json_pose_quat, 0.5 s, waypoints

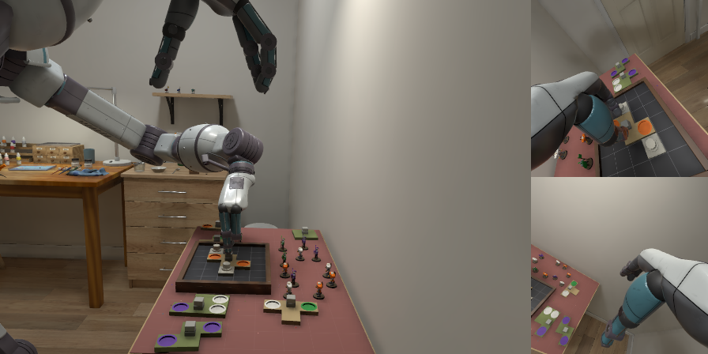R 653 -234 1214, 0 0 -100, 100 0 0, 119, tips 21 -14 152, 30 130 154, 6 130 155. L 656 85 850, -2 -2 -100, -3 100 -2, 13, tips 21 -34 153, 23 -82 155, 9 -54 93. Base. Camera 726 -764 1181, 1 98 -19, 100 -1 3
{"right": {"position": [0.653, -0.234, 1.214], "rotation": [0.001, -0.707, -0.707, 0.000], "gripper": 0.119, "thumb": [0.021, -0.014, 0.152], "index": [0.030, 0.130, 0.154], "middle": [0.006, 0.130, 0.155]}, "left": {"position": [0.656, 0.085, 0.850], "rotation": [0.008, 0.014, -1.000, 0.009], "gripper": 0.013, "thumb": [0.021, -0.034, 0.153], "index": [0.023, -0.082, 0.155], "middle": [0.009, -0.054, 0.093]}, "base": [0.000, 0.000, 0.000]}

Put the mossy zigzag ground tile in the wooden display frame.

{"left": {"position": [0.647, 0.035, 0.888], "rotation": [0.007, -0.130, -0.991, 0.005], "thumb": [0.022, -0.035, 0.153], "index": [0.023, -0.081, 0.155], "middle": [0.009, -0.054, 0.092]}}
